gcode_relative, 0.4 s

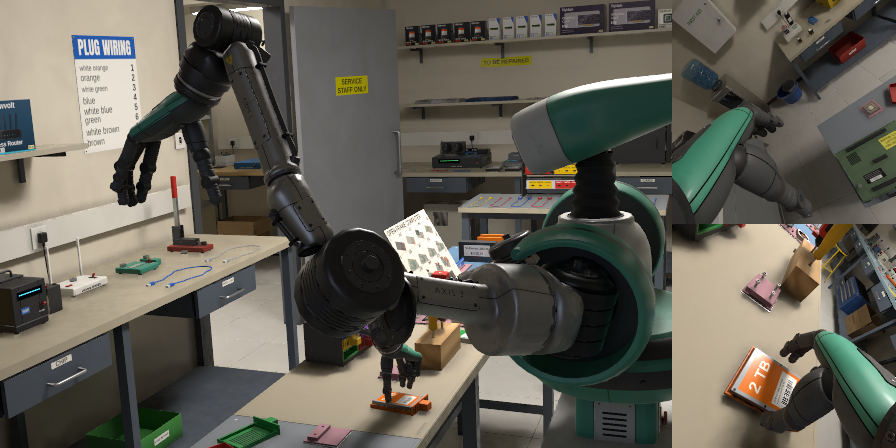R 493 -507 40, 1 -1 -100, -14 -99 1, 76, tips 15 1 124, 24 92 125, 6 92 125, -10 41 57, -22 41 52. L 482 331 624, 0 0 -100, -100 1 0, 96, tips 15 12 123, 21 -106 124, 4 -106 125, -13 -107 122, -28 -104 102. Base. Camera -118 1210 763, 39 -90 -18, -92 -39 -6

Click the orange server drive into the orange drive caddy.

T1 G91 G1 X0.3 Y-0.4 Z1.0 A0.3 B0.0 C0.0 S74.9
T1 M100 (thumb) -0.1 1.9 -0.2
T1 M100 (index) -1.0 -2.7 0.0
T1 M100 (middle) 0.1 -1.1 0.1
T1 M100 (ring) 0.1 0.4 3.2
T1 M100 (little) 0.3 -0.3 4.7
